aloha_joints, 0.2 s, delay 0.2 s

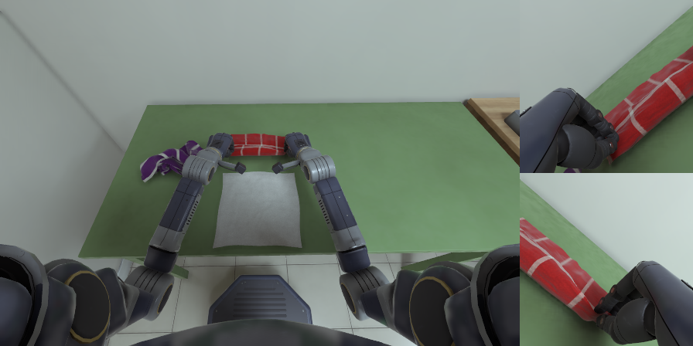R joints 19 14 -34 91 2 -41 7, 592 -104 834, 41 8 -91, 89 18 42, 0, tips 12 41 124, 21 50 126, 1 50 126, -13 47 121, -28 49 110. L joints 28 15 -44 92 1 -42 11, 590 110 834, 41 -8 -91, -89 16 -42, 0, tips 15 -44 124, 21 -50 125, 3 -49 126, -13 -47 122, -27 -49 110. Torso joints 561. Base. Head 0 56. Camera 104 0 1410, 56 0 -83, 0 -100 0
[0.486, 0.267, -0.777, 1.608, 0.017, -0.725, 0.197, 0.00, 0.015, -0.044, 0.124, 0.021, -0.050, 0.125, 0.003, -0.049, 0.126, -0.013, -0.047, 0.122, -0.027, -0.049, 0.110, 0.329, 0.248, -0.593, 1.596, 0.029, -0.721, 0.124, 0.00, 0.012, 0.041, 0.124, 0.021, 0.050, 0.126, 0.001, 0.050, 0.126, -0.013, 0.047, 0.121, -0.028, 0.049, 0.110, 0.561, 0.000, 0.000, 0.000, -0.001, 0.978]

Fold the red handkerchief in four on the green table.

[0.513, 0.191, -0.779, 1.643, 0.001, -0.704, 0.154, 0.00, 0.020, -0.074, 0.106, 0.019, -0.032, 0.116, 0.005, -0.038, 0.120, -0.013, -0.047, 0.122, -0.027, -0.049, 0.110, 0.345, 0.182, -0.593, 1.628, 0.018, -0.699, 0.096, 0.00, 0.020, 0.074, 0.107, 0.019, 0.029, 0.115, 0.005, 0.038, 0.120, -0.012, 0.047, 0.121, -0.028, 0.049, 0.110, 0.561, 0.000, 0.000, 0.000, -0.001, 0.978]
